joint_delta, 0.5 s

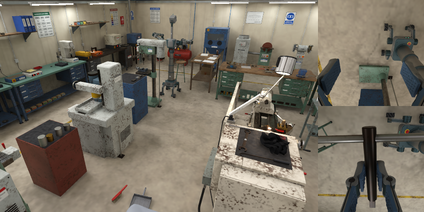R joints 86 35 -84 103 -92 94 -27, 471 -123 325, 0 0 -100, -100 -7 0, 18. L joints -18 117 17 108 114 -80 24, 400 430 422, 0 0 -100, 0 -100 0, 96. Torso joints 560. Base. Camera -4872 -1869 1443, 81 37 -46, 41 -91 0

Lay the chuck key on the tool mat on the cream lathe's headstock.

R501498500499501502502482 L501498499499499499498500 B498340500
